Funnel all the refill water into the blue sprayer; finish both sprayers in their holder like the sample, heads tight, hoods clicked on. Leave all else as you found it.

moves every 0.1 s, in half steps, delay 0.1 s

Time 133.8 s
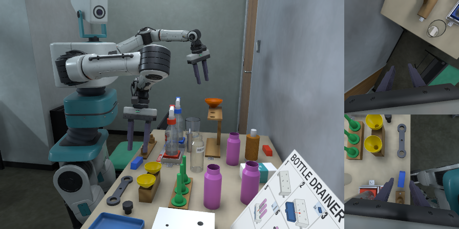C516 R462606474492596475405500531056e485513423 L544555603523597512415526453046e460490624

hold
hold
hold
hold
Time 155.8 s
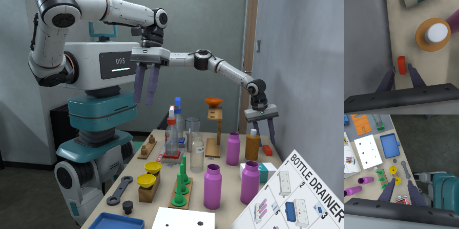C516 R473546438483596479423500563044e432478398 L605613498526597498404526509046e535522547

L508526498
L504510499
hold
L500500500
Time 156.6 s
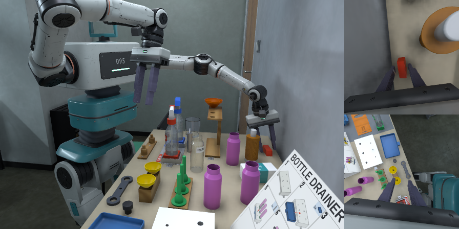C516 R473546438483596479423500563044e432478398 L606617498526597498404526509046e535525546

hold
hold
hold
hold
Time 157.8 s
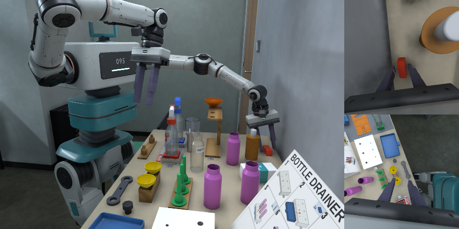C516 R473546438483596479423500563044e432478398 L606617498526597498404526509027e535525546

L500500500500500500490
L500500500500500500490
L500500500500500500490
hold
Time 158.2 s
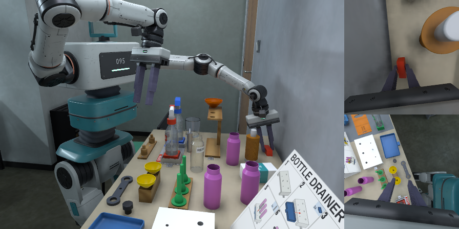C516 R473546438483596479423500563044e432478398 L606617498526597498404526509027e535525546

hold
hold
hold
hold
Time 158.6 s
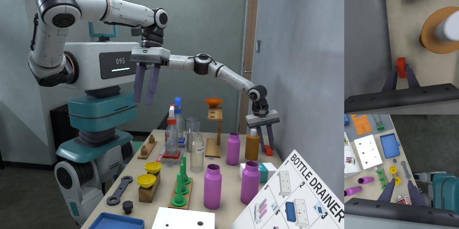C516 R473546438483596479423500563044e432478398 L606617498526597498404526509027e535525546

hold
hold
hold
hold
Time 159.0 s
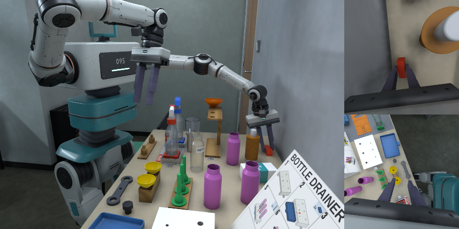C516 R473546438483596479423500563044e432478398 L606617498526597498404526509027e535525546

hold
hold
hold
hold
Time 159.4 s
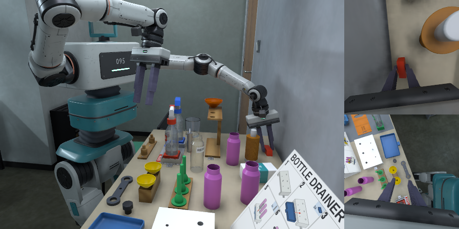C516 R473546438483596479423500563044e432478398 L606617498526597498404526509027e535525546

hold
hold
hold
hold
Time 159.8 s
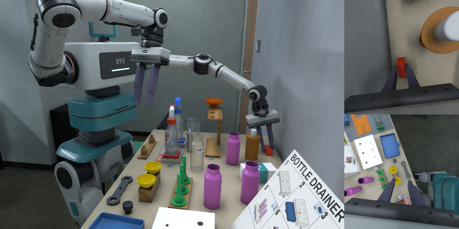C516 R473546438483596479423500563044e432478398 L606617498526597498404526509027e535525546

hold
hold
hold
hold
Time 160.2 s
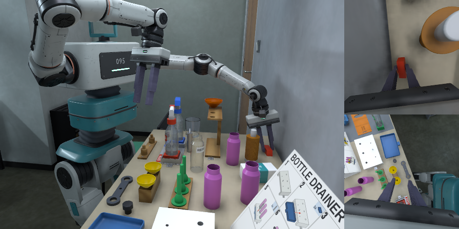C516 R473546438483596479423500563044e432478398 L606617498526597498404526509027e535525546

hold
hold
hold
hold
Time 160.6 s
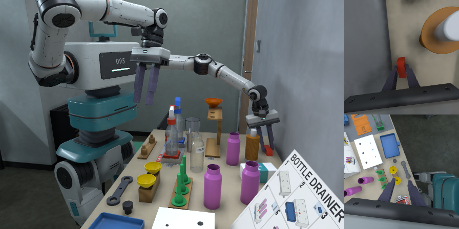C516 R473546438483596479423500563044e432478398 L606617498526597498404526509027e535525546

hold
hold
hold
hold
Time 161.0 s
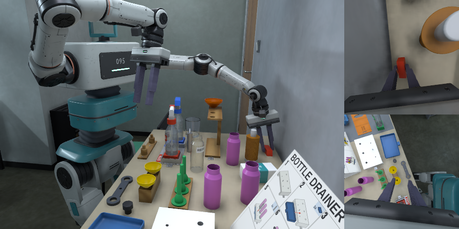C516 R473546438483596479423500563044e432478398 L606617498526597498404526509027e535525546

hold
hold
hold
hold
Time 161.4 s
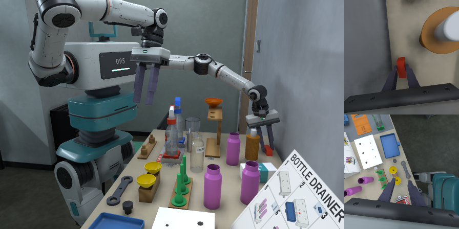C516 R473546438483596479423500563044e432478398 L606617498526597498404526509027e535525546

hold
hold
hold
hold
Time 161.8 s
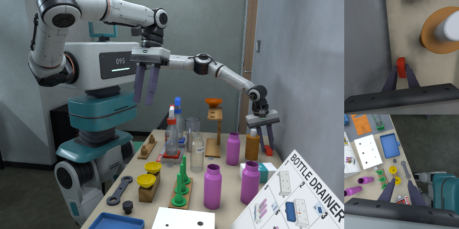C516 R473546438483596479423500563044e432478398 L606617498526597498404526509027e535525546

hold
hold
hold
hold
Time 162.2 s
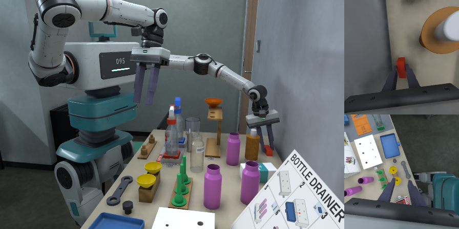C516 R473546438483596479423500563044e432478398 L606617498526597498404526509027e535525546

hold
hold
hold
R500500484 L496484501
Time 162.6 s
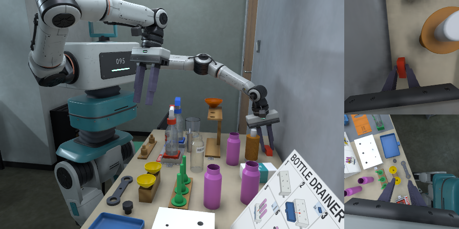C516 R473546438483596479423500563044e432478398 L606617498526597498404526509027e535525546

R501500463 L492464500
R503500437 L488436501
R505500420e463514468 L482414503
R503500413e455500476 L482400501
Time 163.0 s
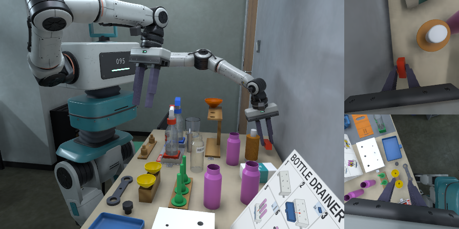C516 R474547423483596480423499563044e427481392 L603601498526596497404527509027e536516551

R503500415e458498482 L481398499
R503500431 L472400497
R502500452 L462404495
R500500475 L447412493
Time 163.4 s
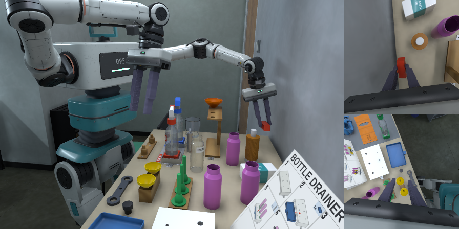C516 R474547410483596480423499563044e420482388 L597582498526596497404527509027e534504558

L432422491e484446527
L421434489500498502500
L413446489
L406458487
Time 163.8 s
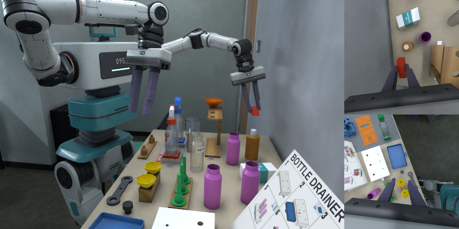C516 R474547409483596479423500563044e419482388 L580567495526596498404527508027e530493564

L401466486
L400472486
L398478487500498502500e484470504
L397482485e485468498
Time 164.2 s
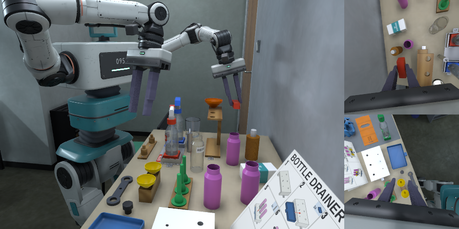C516 R474547409483596479423500563044e419482388 L559560493527596498404527508027e527487568

L395482485e485470491
L395482485
L397484483
L397484485
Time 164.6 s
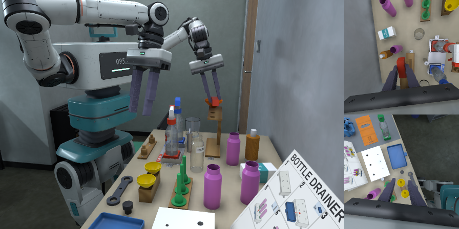C516 R474547409483596479423500563044e419482388 L536556490527596498404527507027e524480565

L397484485500498502500
L395486485
L395490485e475460457
L399496484
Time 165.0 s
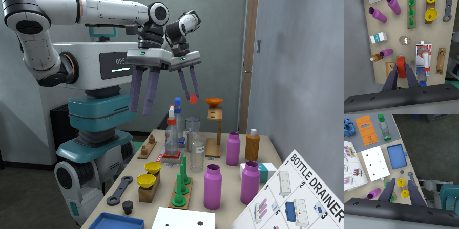C516 R474546409483596479423500563044e419482388 L513553487527596499404527506027e519473557

R500500500 L405502485
L431514489
L461520493
L485516498
